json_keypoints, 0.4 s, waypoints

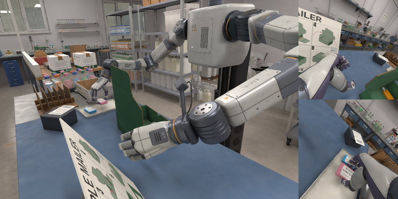R 601 -304 54, 0 0 -100, 94 34 0, 41, tips 16 18 124, 21 74 125, 4 74 125, -13 73 122, -28 70 109. L 603 321 146, 5 -85 -53, -100 -7 0, 49, tips 15 -15 124, 21 -79 125, 4 -78 125, -13 -79 122, -28 -81 109. Base. Camera 743 761 428, -37 -86 -35, -91 41 -5
{"right": {"points": [601.6, -303.7, 174.2, 572.8, -314.1, 54.3, 629.9, -293.8, 54.1], "thumb": [15.7, 18.4, 124.2], "index": [21.1, 74.1, 125.3], "middle": [3.9, 74.0, 125.2], "ring": [-12.6, 73.5, 121.6], "little": [-27.8, 70.5, 109.2]}, "left": {"points": [596.2, 422.2, 209.6, 568.5, 318.5, 145.9, 637.0, 323.0, 145.7], "thumb": [14.8, -14.9, 124.5], "index": [21.1, -78.7, 125.0], "middle": [4.0, -78.5, 125.1], "ring": [-12.8, -79.1, 121.7], "little": [-27.6, -80.9, 108.9]}, "base": [0.0, 0.0, 0.000]}

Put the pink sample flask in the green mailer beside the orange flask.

{"right": {"points": [571.3, -253.1, 234.7, 552.6, -267.2, 114.8, 589.2, -239.3, 114.6], "thumb": [16.3, 41.1, 118.9], "index": [20.6, 60.0, 122.4], "middle": [4.6, 66.2, 123.3], "ring": [-12.4, 71.0, 121.2], "little": [-27.7, 69.1, 109.2]}, "left": {"points": [595.9, 422.3, 209.8, 567.9, 318.6, 146.1, 637.0, 323.2, 145.9], "thumb": [14.8, -14.8, 124.5], "ring": [-12.8, -79.3, 121.8], "little": [-27.6, -81.1, 108.8]}}
